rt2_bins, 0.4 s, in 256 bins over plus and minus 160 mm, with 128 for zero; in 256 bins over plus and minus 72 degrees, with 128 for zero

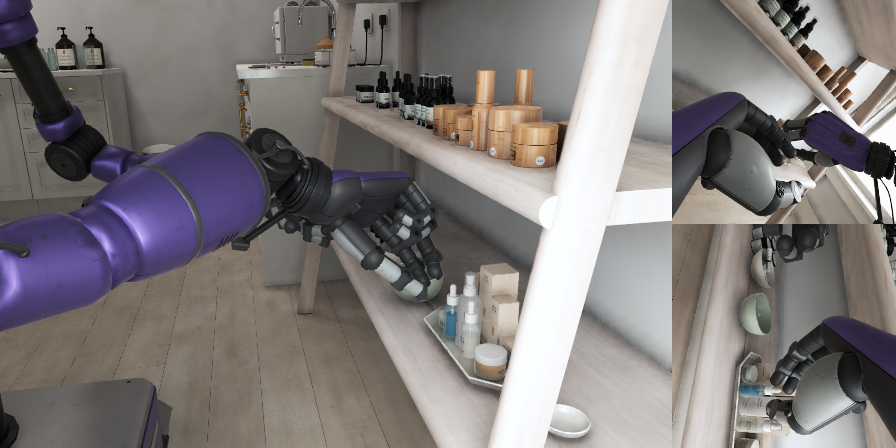R 850 -150 122, 61 -32 -72, 58 81 13, 24, tips 26 57 218, 42 107 219, 11 107 219, -17 70 116, -38 68 105. L 688 53 174, -11 -98 -14, -99 12 -7, 42, tips 26 -48 218, 41 -115 220, 11 -116 219, -17 -70 116, -38 -68 104. Camera 567 -1000 487, 16 94 -29, 98 -17 -3

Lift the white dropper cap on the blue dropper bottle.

0 129 132 126 131 132 127 219 128 128 128 128 128 128 128 128 128 128 128 128 128 128 128 129 126 124 127 128 129 192 128 128 128 128 128 128 128 128 128 128 128 128 128 128 128
